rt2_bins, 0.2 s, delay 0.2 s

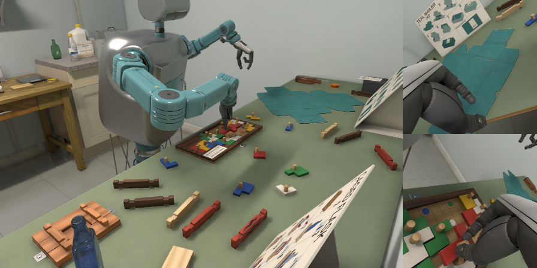R 406 -60 849, 0 0 -100, -8 100 0, 1, tips 15 35 125, 16 57 126, 7 44 68. L 381 440 974, 0 0 -100, -100 0 0, 12, tips 15 -27 125, 15 -66 126, 6 -44 74. Base. Camera 657 -1071 1310, -30 85 -43, 95 32 -3

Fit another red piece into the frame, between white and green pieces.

0 128 128 122 127 127 129 255 128 128 128 128 128 128 128 128 128 128 128 128 128 128 128 221 128 128 128 128 128 128 128 128 128 128 128 128
